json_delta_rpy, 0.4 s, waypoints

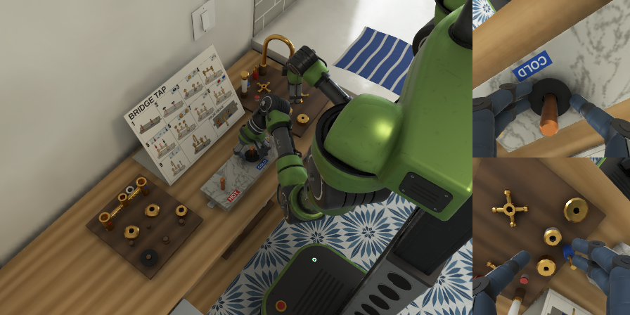R 494 -310 116, 0 0 -100, -69 72 0, 52, tips 0 -35 145, 12 34 147, -12 34 147. L 470 -42 49, -3 0 -100, 59 81 -2, 46, tips 0 31 145, 12 -31 146, -12 -32 146. Base. Camera -10 644 1262, 35 -44 -83, -78 -62 0

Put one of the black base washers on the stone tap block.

{"right": {"position": {"x": -0.3, "y": 0.0, "z": 0.2}, "rotation": {"roll": 0.0, "pitch": -0.1, "yaw": -0.1}, "thumb": {"thumb_x": 0.0, "thumb_y": -0.3, "thumb_z": 0.0}, "index": {"index_x": 0.0, "index_y": 0.3, "index_z": 0.4}, "middle": {"middle_x": 0.0, "middle_y": 0.3, "middle_z": 0.4}}, "left": {"position": {"x": -0.7, "y": 0.3, "z": -3.7}, "rotation": {"roll": -0.1, "pitch": -0.1, "yaw": -0.4}, "grip": 0.25, "thumb": {"thumb_x": 0.0, "thumb_y": -3.2, "thumb_z": -0.1}, "index": {"index_x": 0.0, "index_y": 2.9, "index_z": 0.0}, "middle": {"middle_x": 0.0, "middle_y": 2.9, "middle_z": 0.0}}, "base": {"forward": 0.0, "left": -0.2, "turn_left": 0.0}}
